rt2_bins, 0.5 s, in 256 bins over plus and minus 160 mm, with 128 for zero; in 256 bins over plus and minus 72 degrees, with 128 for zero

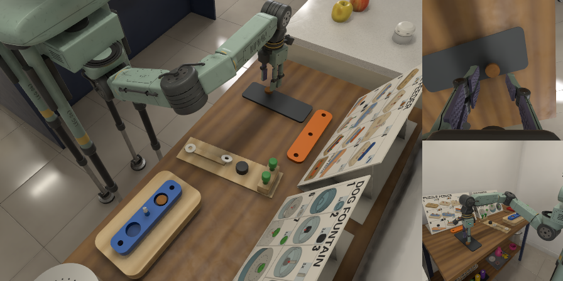R 609 350 914, 0 0 -100, -96 28 0, 44. Base. Camera 993 -408 1689, -41 45 -80, 80 59 -8

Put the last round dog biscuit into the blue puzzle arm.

0 128 128 118 128 128 128 161 128 128 128
